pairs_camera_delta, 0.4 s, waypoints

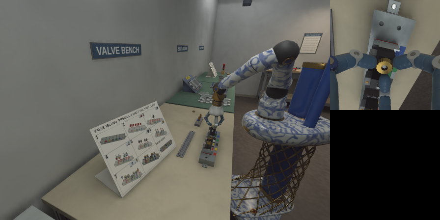R 311 107 982, -1 92 38, 77 25 -59, 27, tips 0 -22 132, 18 11 131, -19 10 132. Base. Camera 565, 1 -92 -38

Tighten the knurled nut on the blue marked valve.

position x=-1 y=+0 z=+0 rotation rx=+0.3 ry=-24.4 rz=-10.1 grip=+2 thumb thumb_x=+0 thumb_y=-1 thumb_z=+1 index index_x=+1 index_y=+1 index_z=+1 middle middle_x=-1 middle_y=+1 middle_z=+1 | base forward=+0 left=+0 turn_left=+0.0
